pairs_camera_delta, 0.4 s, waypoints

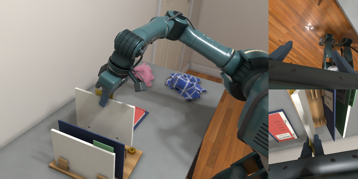R -90 36 735, -37 72 58, -44 41 -80, 8. L 226 249 294, -7 85 52, -8 -53 85, 110. Base. Camera 645, 7 -85 -52

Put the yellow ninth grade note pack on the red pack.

R: position x=+9 y=-64 z=-6 rotation rx=-19.9 ry=+14.9 rz=+10.8 grip=-8 | L: position x=+0 y=+0 z=+0 | base forward=+0 left=+0 turn_left=+0.0
